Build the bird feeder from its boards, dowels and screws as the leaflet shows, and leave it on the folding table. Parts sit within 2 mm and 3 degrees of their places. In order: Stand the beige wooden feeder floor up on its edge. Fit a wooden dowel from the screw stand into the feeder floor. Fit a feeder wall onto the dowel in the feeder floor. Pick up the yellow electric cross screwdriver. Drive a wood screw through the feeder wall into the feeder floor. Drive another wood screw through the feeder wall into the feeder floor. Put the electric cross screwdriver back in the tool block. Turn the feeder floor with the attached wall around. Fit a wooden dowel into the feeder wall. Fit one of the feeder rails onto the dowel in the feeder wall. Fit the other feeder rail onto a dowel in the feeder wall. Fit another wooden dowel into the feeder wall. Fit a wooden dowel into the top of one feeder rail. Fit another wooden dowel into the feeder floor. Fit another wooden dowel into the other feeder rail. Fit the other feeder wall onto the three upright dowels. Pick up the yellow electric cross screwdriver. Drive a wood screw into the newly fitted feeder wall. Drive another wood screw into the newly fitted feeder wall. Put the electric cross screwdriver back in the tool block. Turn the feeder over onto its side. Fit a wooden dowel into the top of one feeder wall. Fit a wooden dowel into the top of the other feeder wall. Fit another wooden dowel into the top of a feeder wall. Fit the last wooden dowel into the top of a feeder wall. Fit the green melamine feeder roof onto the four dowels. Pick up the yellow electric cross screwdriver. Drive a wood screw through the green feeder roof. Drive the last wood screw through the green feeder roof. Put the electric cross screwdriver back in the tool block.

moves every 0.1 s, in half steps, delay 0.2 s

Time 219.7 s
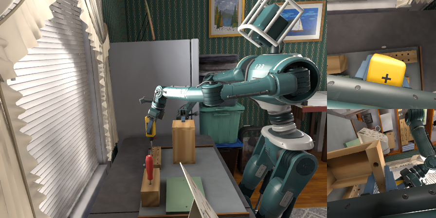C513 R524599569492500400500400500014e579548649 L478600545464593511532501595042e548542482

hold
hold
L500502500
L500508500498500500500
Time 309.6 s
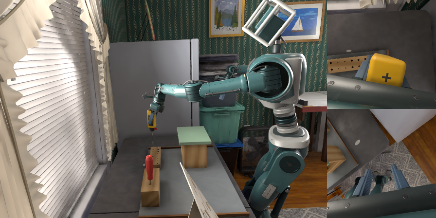C513 R599585661466593489537524590044e692534665 L478601589464593511533501595042e535544517

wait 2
L500502500
L503506501500498500500
L503510501
L503508501
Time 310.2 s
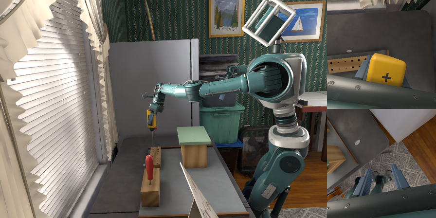C513 R599585661466593489537524590044e692534665 L478601589464593511532501595042e535544517

L502510499498500501500
L502510499
L499508498
L499504498
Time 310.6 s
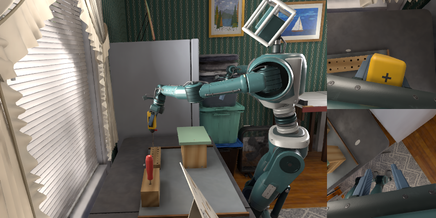C513 R599585661466593489537524590044e692534665 L478604589464593510532502595042e535546518

L498504501
hold
hold
hold
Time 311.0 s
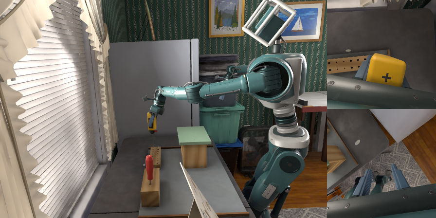C513 R599585661466593489537524590044e692534665 L478605589464593510532502595042e535546518

hold
L500496500
L500490500
L500484500
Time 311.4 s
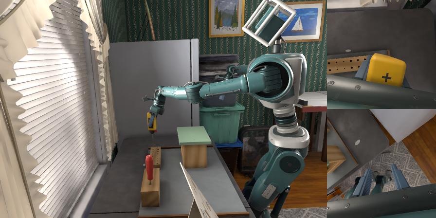C513 R599585661466593489537524590044e692534665 L478605589464593510532502595042e535546518

L500480500
L500476500
L500472500
L500468500
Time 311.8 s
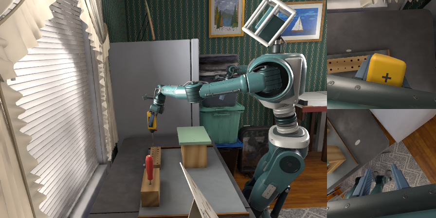C513 R599585661466593489537524590044e692534665 L478602589464593510532502595042e535545518

L500464500
L502460499e494474496
L506452499
L525430497500498500500
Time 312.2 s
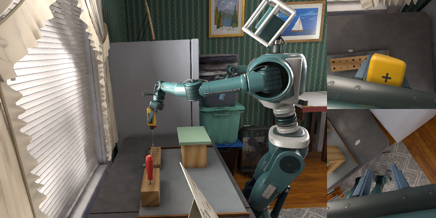C513 R599585661466593489537524590044e692534665 L478597589464593510532502595042e534542517

L545412497
L566408494500498500500
L583418493
L593430492499498498500e494470472
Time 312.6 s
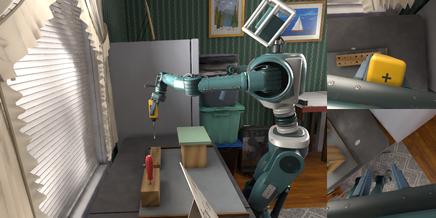C513 R599585661466593489537525590044e692534665 L484581588463592510531502595042e532534512

L598436492e496468478
L603446490500498500500e497474484
L608454490500498500500e499480494
L610460491499496498500e501480497
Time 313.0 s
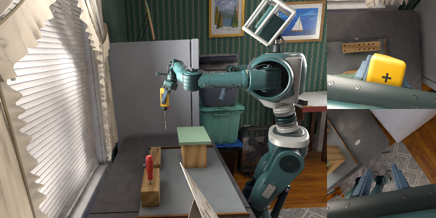C513 R599585661466593489537525590044e692534665 L503566587463592510529501596042e531528507

L610472491e503474501
L600500491499498498500e503478505
L582526491500496500500e502498508
L548534495e500508504
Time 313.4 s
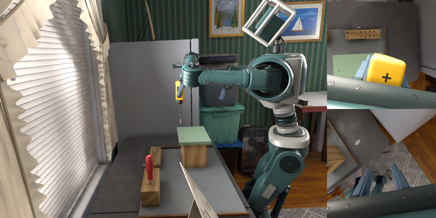C513 R599585661466593489537524590044e692534665 L523559585463592510528501596042e531524506

L517526499
L503512501
hold
hold
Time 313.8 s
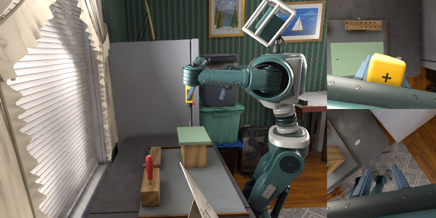C513 R599585661466593489537524590044e692534665 L534565584463592510526501597042e531525507

L500498500
hold
L500500500
L503502501500502500500
L504506500
L504512500
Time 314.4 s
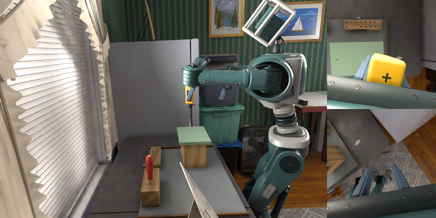C513 R599585661466593489537524590044e692534665 L534566584463592510527501596042e531525507

L502518499
L500522500
L500522500
L502520499499500498500
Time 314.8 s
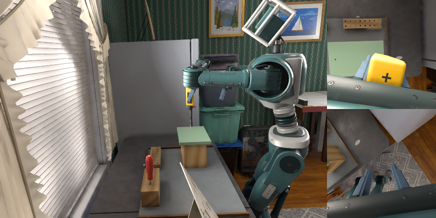C513 R599585661466593489537524590044e692534665 L535570584463592510527500596042e531527507

L502512499
L502512499
L500516500
L499520498
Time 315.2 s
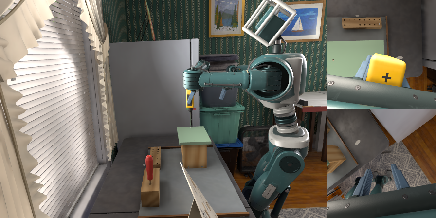C513 R599585660465593489537524590044e692534665 L535572584463592510527500596042e531529507

hold
hold
hold
hold
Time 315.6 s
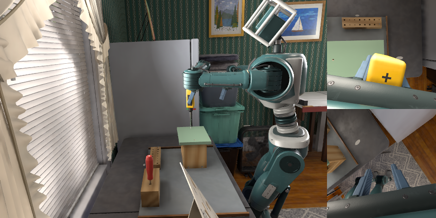C513 R599585660465593489537524590044e692534665 L535572584463592510527500596042e531529507

hold
L500520500
L500524500
L500526500
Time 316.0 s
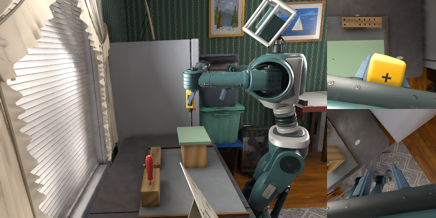C513 R599585660465593489537524590044e692534665 L535572584463592510526500596042e531529507

L497530499
L497530499
L497532499
hold
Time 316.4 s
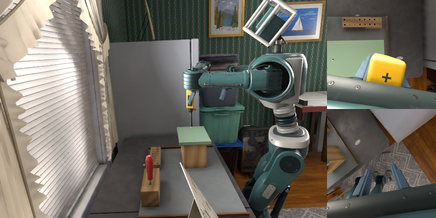C513 R599585660465593489537524590044e692534665 L535572584463592510526500596042e531529507

L497532499
L497532499
L497532499
L498532501
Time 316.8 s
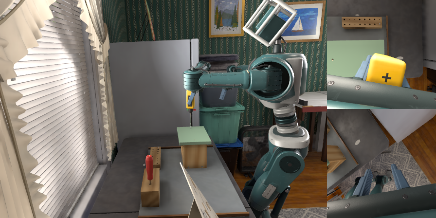C513 R599585660465593489537524590044e692534665 L535573584463592510526500597042e531530507

L498532501
L497532499
L497534499
hold
